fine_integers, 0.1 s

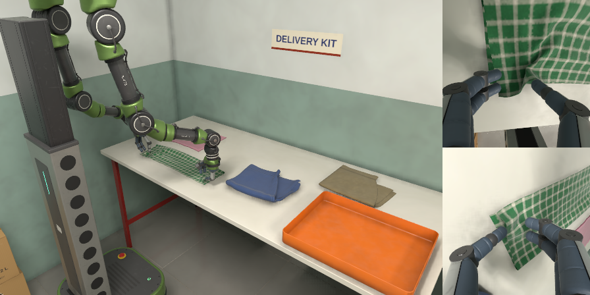R 456 -299 845, 13 55 -83, 18 81 56, 27, tips 0 -22 145, 12 21 146, -12 21 146. L 446 184 841, 9 -19 -98, 4 -98 19, 45, tips 0 31 145, 12 -30 146, -12 -30 146. Base. Camera -575 -1377 1704, 66 62 -43, 67 -74 -2
45632,-29909,84532,3288,29229,8952,2655,0,-2233,14513,1152,2140,14611,-1151,2125,14609,44645,18429,84110,29480,751,1311,4456,0,3148,14508,1151,-3001,14650,-1152,-3033,14644,0,0,0

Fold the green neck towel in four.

45073,-31959,85262,3606,29199,8789,2651,0,-2224,14517,1151,2234,14625,-1151,2112,14615,44724,18405,86370,29482,747,1304,4425,0,3199,14514,1152,-2989,14656,-1151,-3066,14615,-4,-3,-1
